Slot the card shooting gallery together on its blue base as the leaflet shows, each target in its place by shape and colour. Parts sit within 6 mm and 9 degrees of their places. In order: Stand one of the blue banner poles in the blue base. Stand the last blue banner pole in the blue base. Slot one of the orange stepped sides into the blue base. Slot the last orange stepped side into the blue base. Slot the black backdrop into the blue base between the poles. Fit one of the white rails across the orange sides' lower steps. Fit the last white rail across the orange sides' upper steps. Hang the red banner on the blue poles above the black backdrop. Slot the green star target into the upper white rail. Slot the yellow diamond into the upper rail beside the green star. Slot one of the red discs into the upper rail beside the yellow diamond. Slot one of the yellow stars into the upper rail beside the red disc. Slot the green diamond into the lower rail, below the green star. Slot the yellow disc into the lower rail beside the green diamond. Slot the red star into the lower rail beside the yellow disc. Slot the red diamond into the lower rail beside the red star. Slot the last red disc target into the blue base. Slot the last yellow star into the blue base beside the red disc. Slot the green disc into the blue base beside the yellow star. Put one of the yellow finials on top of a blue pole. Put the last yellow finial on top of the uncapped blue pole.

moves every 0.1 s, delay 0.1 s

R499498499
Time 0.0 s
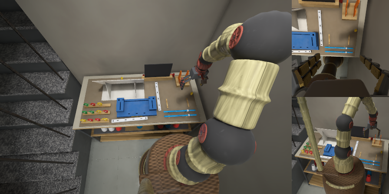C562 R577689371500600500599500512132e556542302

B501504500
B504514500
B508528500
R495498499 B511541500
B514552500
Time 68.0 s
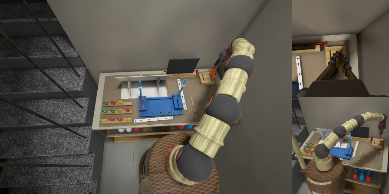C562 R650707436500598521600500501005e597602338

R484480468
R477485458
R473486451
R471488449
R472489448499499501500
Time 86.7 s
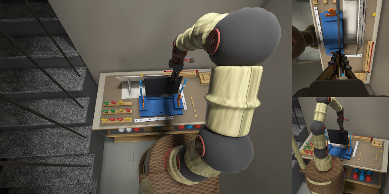C562 R544678379505600500497500600005e541540299

R501513498
R501505499
hold
hold
hold
hold
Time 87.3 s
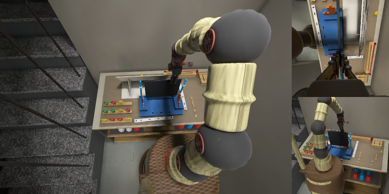C562 R545682379505600500497500600005e541541301

hold
R502498499
hold
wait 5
R501499499
hold
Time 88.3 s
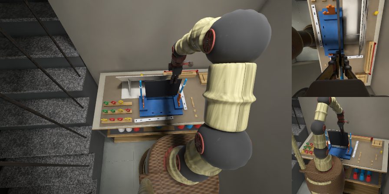C562 R545682379505600500497500600005e541541301

hold
R499500500
R498502500
R497503500499499500500
R498503500
R498504499
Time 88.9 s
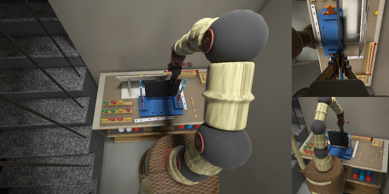C562 R544684380505600499496501600005e541542303

R499505499
R500504499
R500503499
R498503499
R497503499
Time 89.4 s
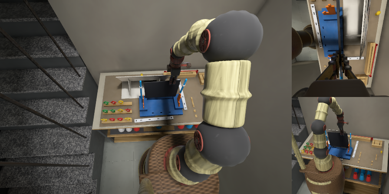C562 R543687380505600499496501600005e541543304

R497503499
R500502499500500502500
R503502499500500503500
R504502499500500504500
R505503499500500504500
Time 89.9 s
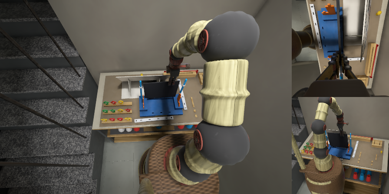C562 R543689380504600499496501600005e541544306

R504503499500500504500
R504502499
R503503499500500502500
R502504499
R501505499500500501500
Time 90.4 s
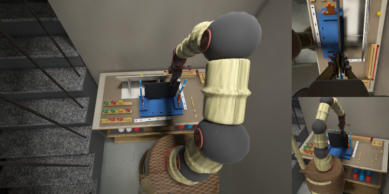C562 R545691380500600499496501600005e543546307

R501504499
R501504499
R501504499
R501504499
R501504499
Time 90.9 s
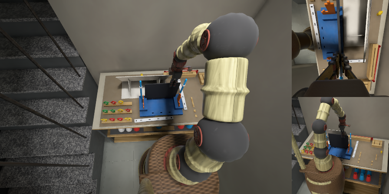C562 R545694380499600499496501600005e543547309

R500504499
R500505499
R500505499
R501505498
R501504498
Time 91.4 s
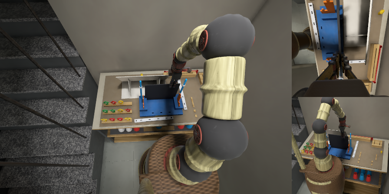C562 R545697380499600499496501600005e543549311

R500504499
R500504499
R500504499
R501504499
R501504499
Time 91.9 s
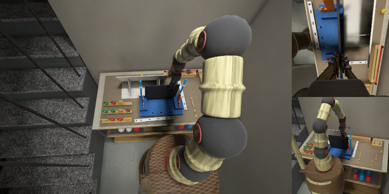C562 R545700379499600499496501600005e544550312

R500505499
R500498499
hold
hold
hold
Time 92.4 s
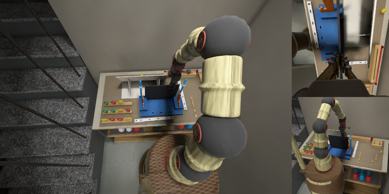C562 R545700380499600499496501600005e543550312

hold
hold
R501499499500500500512
hold
hold
hold
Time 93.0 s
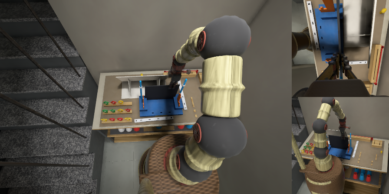C562 R546701380499600499496501600005e544550312

hold
R500498499
hold
hold
hold
